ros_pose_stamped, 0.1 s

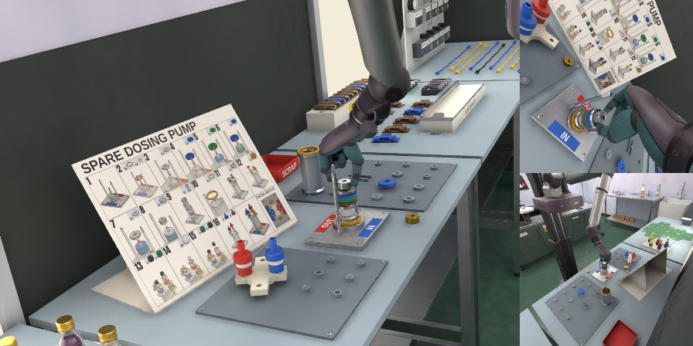R 489 0 912, 4 -25 -97, 98 18 -1, 12, tips 16 27 124, 15 63 125, 7 44 66, -10 41 59, -21 40 53. Base. Camera -12 1119 1369, 50 -80 -32, -86 -49 -13
pose: {position: {x: 0.4893, y: 0.0002, z: 0.9125}, orientation: {x: 0.636, y: 0.761, z: -0.084, w: 0.094}}
gripper: {position: 0.0118}
thumb: {thumb_x: 0.0164, thumb_y: 0.0266, thumb_z: 0.1242}
index: {index_x: 0.0153, index_y: 0.0630, index_z: 0.1246}
middle: {middle_x: 0.0068, middle_y: 0.0438, middle_z: 0.0665}
ring: {ring_x: -0.0097, ring_y: 0.0409, ring_z: 0.0587}
little: {little_x: -0.0212, little_y: 0.0395, little_z: 0.0533}
base: {forward: 0.0000, left: 0.0000, turn_left: 0.000}

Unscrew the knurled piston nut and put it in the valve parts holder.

pose: {position: {x: 0.4884, y: 0.0029, z: 0.9123}, orientation: {x: 0.426, y: 0.903, z: -0.020, w: 0.040}}
gripper: {position: 0.0000}
thumb: {thumb_x: 0.0160, thumb_y: 0.0407, thumb_z: 0.1204}
index: {index_x: 0.0173, index_y: 0.0519, index_z: 0.1216}
middle: {middle_x: 0.0068, middle_y: 0.0438, middle_z: 0.0640}
ring: {ring_x: -0.0097, ring_y: 0.0415, ring_z: 0.0571}
little: {little_x: -0.0211, little_y: 0.0404, little_z: 0.0517}
base: {forward: 0.0001, left: -0.0001, turn_left: 0.000}
